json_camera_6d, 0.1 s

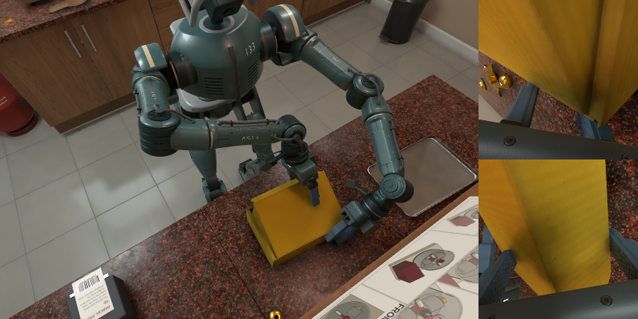R 183 85 820, 30 74 60, -37 -49 79, 102. L 263 216 796, -59 70 41, 75 29 59, 40. Base. Camera 849, -5 -55 -84
{"right": {"position": [0.183, 0.085, 0.820], "rotation": [-0.879, 0.457, -0.135, -0.374, -0.486, 0.790], "gripper": 0.102}, "left": {"position": [0.263, 0.216, 0.796], "rotation": [-0.291, -0.656, 0.696, 0.754, 0.290, 0.589], "gripper": 0.040}, "base": [0.000, 0.000, 0.000]}

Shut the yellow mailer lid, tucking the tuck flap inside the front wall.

{"right": {"position": [0.188, 0.094, 0.808], "rotation": [-0.877, 0.462, -0.134, -0.364, -0.455, 0.812], "gripper": 0.092}, "left": {"position": [0.262, 0.215, 0.797], "rotation": [-0.282, -0.660, 0.696, 0.754, 0.296, 0.586], "gripper": 0.040}, "base": [0.000, 0.000, 0.000]}
